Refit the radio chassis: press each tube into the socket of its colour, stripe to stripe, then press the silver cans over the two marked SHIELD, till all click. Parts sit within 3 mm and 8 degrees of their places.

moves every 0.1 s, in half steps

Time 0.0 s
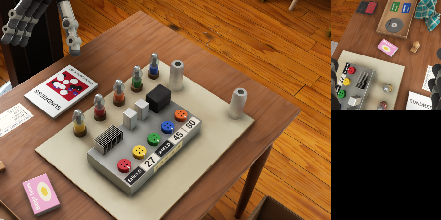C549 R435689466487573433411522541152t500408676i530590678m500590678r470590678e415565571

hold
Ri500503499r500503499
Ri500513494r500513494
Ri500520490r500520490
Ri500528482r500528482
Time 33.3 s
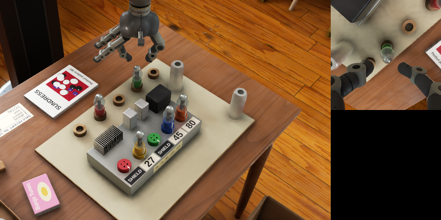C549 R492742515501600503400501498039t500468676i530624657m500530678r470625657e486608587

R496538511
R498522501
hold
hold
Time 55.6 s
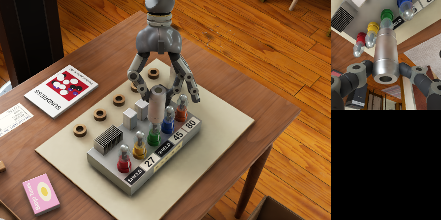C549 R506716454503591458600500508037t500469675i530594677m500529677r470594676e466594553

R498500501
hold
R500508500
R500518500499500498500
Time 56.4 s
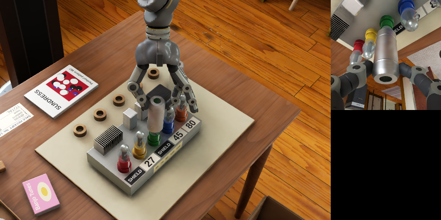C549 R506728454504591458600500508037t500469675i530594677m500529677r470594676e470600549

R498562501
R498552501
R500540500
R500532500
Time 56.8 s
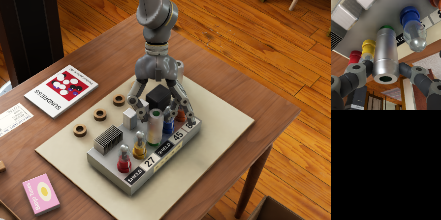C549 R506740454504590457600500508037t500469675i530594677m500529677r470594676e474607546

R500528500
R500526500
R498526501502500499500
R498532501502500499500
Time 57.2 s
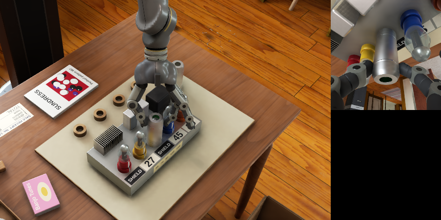C549 R506744454504590457600499508037t500469675i530594677m500529677r470594676e475610544

R500534500
R498530501
hold
hold
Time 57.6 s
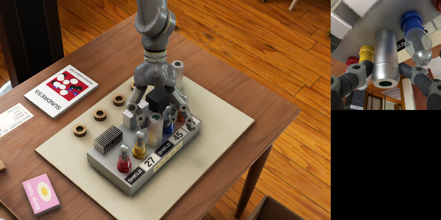C549 R506746454505590457600498508037t500469675i530594677m500529677r470594676e475611544

R498514501
R498504501
R498500501
R498498501
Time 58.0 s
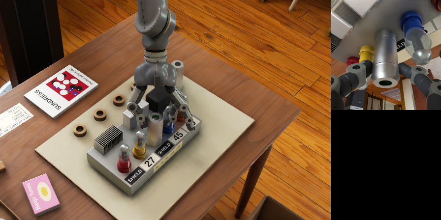C549 R506745454505590457600498508037t500468675i530594677m500528677r470594676e474610544

R498496501
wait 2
R498500501t500515496m500477493
Rt500499500m500499500
Rt500498500m500501500
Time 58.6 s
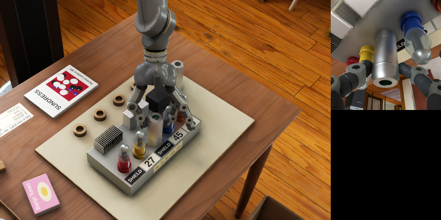C549 R506745454505590458600498508040t500467676i530594677m500530678r470594676e474610544

R500500500t500498500m500502500
R500498500t500497500m500503500
R498494501t500494500i500509496m500507500r500509496
R498478510t500493500i500517491m500507500r500517491
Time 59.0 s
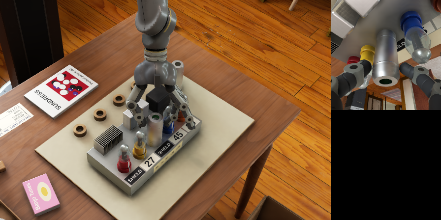C549 R505744454504591458600499508049t500463676i530598675m500535678r470599675e474609544

R497458518t500495500i500517490r500517490
R500428524t500498500i500515490r500516489
R500406527500498500500i500513490r500514489
R502400530501494502500i500512490r500512491
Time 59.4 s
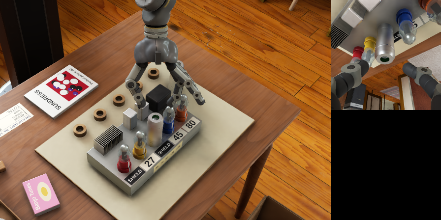C549 R505727460506590457600498510055t500460676i530617663m500538678r470618662e469598551

R505408536501492502500i500509493r500508494e466442549
R513428563501488502500r500504497
R520450592501484502500r500501499
R521474609500480503500
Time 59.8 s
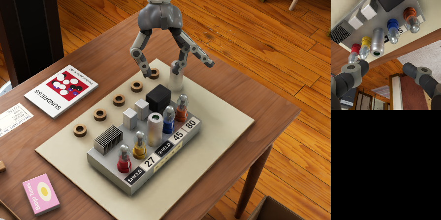C549 R509713476510591459598499521055t500460676i530625657m500539678r470624658e461586564

R522494616500480503500
R524512618501480502500r500502498
R524524615500480500500
R523542608500480500500
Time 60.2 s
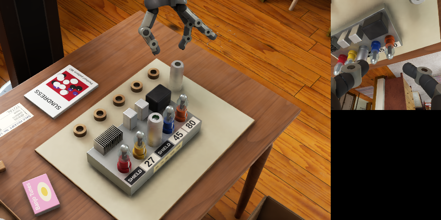C549 R514716502516590460593499536055t500460676i530624657m500539678r470623659e459581578

R520560602500480500500
R518578590500482500500
R516588579500482500500
R514590565500486500500
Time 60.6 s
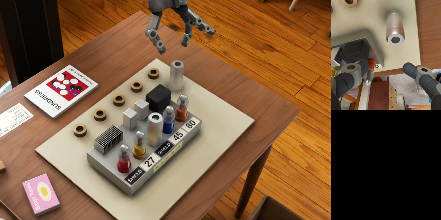C549 R518734521521590462587500548055t500460676i530624657m500539678r470623659e467587587

R513584548500490500500
R511566522
R508544501
R503522495
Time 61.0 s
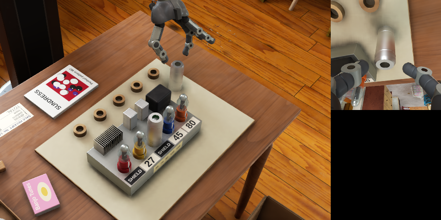C549 R521747525522590463586500551055t500460676i530624657m500539678r470623659e477597589

R500506497
hold
hold
R502512493
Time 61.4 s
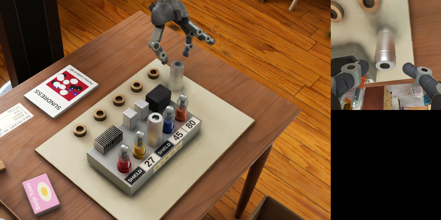C549 R521747525522590463586500551055t500460676i530624657m500539678r470623659e478598588

R505526488
R508534485
R510534484t500504500m500496500r500502498
R506526489t500512500m500489500
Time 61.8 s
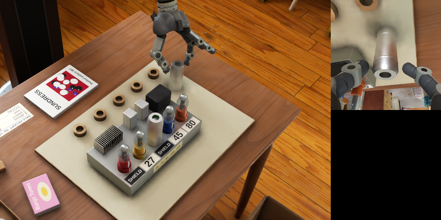C549 R523755522522590463586500551053t500461676i530624657m500537678r470622659e482603585

R505516493m500489500
R502508499t500511500m500489500
R500502500t500505498i500499501m500490497r500502498
Rt500515494i500496503m500473490r500499501
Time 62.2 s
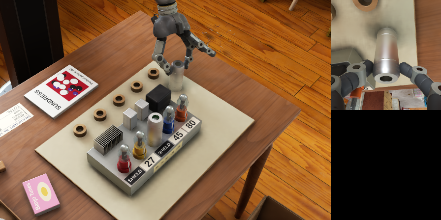C549 R523756521522590463586500551039t500468676i530624658m500531678r470621660e484605584

Rt500526490i500492506m500459481r500495504
R502496499t500527489i500492507m500459481r500492506
R499478496t500529489i500492506m500458481r500491507
R495456488i500492506r500492506
